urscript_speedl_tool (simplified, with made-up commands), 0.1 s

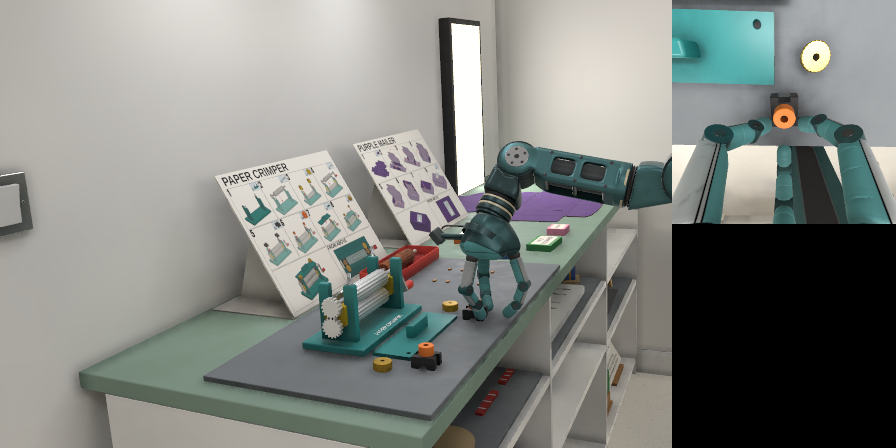R 235 386 1147, 0 100 0, 85 0 53, 35, tips 0 -25 153, 24 14 153, -23 13 152. Base. Camera 1277, -1 19 98, 100 7 0

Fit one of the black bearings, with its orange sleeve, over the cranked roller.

speedl(in_tool([0.000, 0.000, 0.000, 0.00, 0.00, 0.00]), a=5)
rq_move(225)
set_thumb([0.000, 0.011, 0.000])
set_index([-0.023, -0.018, 0.006])
set_middle([0.022, -0.023, 0.001])
set_base([0.000, 0.000, 0.00])
